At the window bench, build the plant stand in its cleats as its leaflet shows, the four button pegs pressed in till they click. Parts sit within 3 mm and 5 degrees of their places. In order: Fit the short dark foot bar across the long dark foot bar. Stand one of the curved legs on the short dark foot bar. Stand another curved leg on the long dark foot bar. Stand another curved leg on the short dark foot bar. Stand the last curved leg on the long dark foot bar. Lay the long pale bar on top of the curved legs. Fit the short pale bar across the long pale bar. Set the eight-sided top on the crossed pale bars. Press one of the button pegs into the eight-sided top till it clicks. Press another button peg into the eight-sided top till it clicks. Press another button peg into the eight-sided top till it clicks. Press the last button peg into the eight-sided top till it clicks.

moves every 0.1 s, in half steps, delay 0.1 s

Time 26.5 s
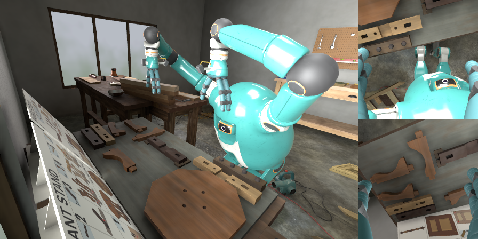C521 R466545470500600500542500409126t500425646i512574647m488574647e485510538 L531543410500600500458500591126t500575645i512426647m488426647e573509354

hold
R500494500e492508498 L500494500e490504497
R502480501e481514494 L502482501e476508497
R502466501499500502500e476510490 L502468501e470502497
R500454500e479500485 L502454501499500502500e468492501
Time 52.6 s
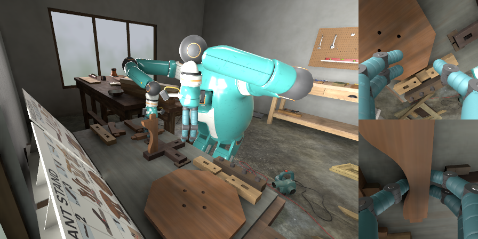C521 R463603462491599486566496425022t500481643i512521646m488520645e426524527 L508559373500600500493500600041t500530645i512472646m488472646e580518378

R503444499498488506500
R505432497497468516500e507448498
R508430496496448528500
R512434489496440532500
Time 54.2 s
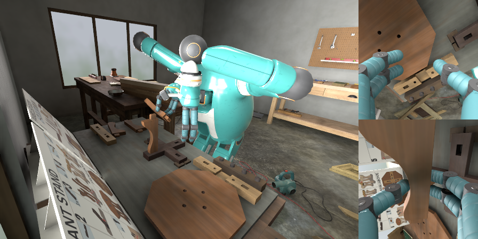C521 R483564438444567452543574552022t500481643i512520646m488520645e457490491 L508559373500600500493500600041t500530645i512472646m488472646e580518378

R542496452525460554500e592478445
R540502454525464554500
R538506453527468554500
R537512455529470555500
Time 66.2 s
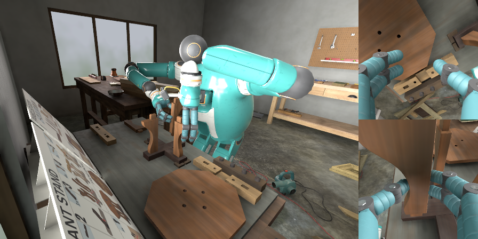C521 R497573440559535427422500437022t500481644i512520646m488519645e424538544 L508559373500600500493500600041t500530645i512472646m488472646e580517378

R508524496487500494500
hold
R502504501
hold
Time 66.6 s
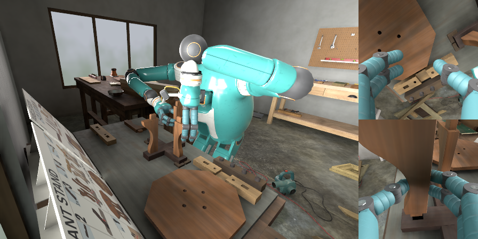C521 R498576439560529425422498437022t500481644i512520646m488519645e424543544 L508559373500600500493500600041t500530645i512472646m488472646e580517378

hold
R500506500499500502500
R500512500497502503500
R500516500
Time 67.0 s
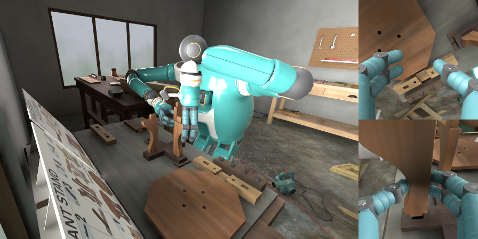C521 R498577439559529425422497438022t500481644i512520646m488519645e425547545 L508559373500600500493500600041t500530645i512472646m488472646e580517378

R500516500
R498516499
R500518500
R500518500
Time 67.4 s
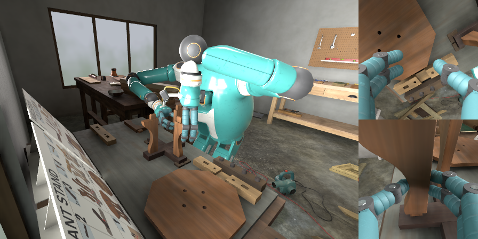C521 R498581439559529424422496438022t500481644i512520646m488519645e425549545 L508559373500600500493500600041t500530645i512472646m488472646e580517378

R500516500
R500514500
R500512500
hold
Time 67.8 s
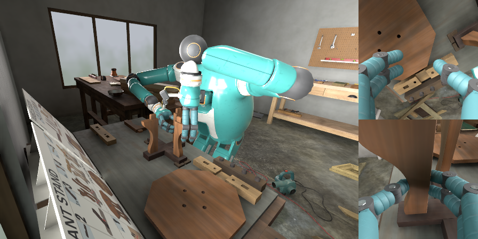C521 R498584439559529424422496438022t500481644i512520646m488519645e425550545 L508559373500600500493500600041t500530645i512472646m488472646e580517378

R499504502
hold
R500504500
Rt500522490i500482493m500481493
R499504502t500508497i500493498m500493498
Rt500499500i500501500m500501500
R499504502t500498500i500502500m500502500
Rt500497500i500503500m500503500
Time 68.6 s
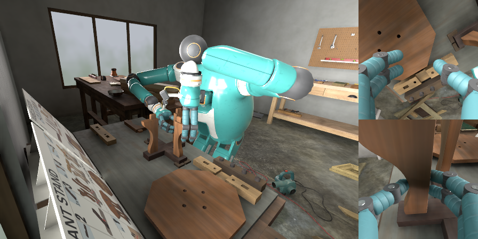C521 R498584439559529424422496438026t500479644i512522646m488521646e425550545 L508559373500600500493500600041t500530645i512472646m488472646e580517378

R497500501t500496500i500504500m500504500
R496496505t500493501i500506500m500506500
R485486521501500503500
R472476535505500506500e488398517
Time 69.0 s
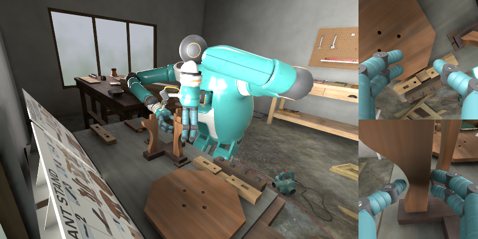C521 R497583441559530424422496438037t500473645i512527646m488527646e424545546 L508559373500600500493500600041t500530645i512472646m488472646e580517378

R469464532518502516500m500502501e492394519
R473460525535502528500e498408512
R469466526544502534500e503408503
R456472533545500537500
